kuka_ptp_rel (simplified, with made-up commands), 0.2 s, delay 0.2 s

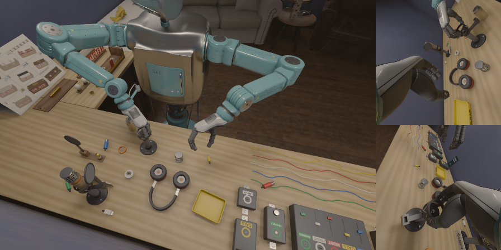R joints 121 25 -123 118 67 -33 53, 437 -10 152, -1 -1 -100, 57 82 -1, 51, tips 14 13 124, 22 78 125, 3 79 126. L joints 99 80 -87 123 90 -42 -25, 487 268 231, 39 2 -92, -44 88 -17, 42, tips 15 -18 125, 21 -75 126, 4 -76 125. Torso joints 284. Base. Camera 834 302 823, -58 -15 -80, -26 97 0

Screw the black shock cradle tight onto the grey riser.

R: PTP_REL {A1 -1.13, A2 -6.62, A3 2.56, A4 -1.02, A5 2.25, A6 -16.83, A7 21.25}
R: GRIP(35.8)
L: PTP_REL {A1 -0.01, A2 -0.04, A3 -0.02, A4 -0.01, A5 -0.05, A6 0.01, A7 0.04}
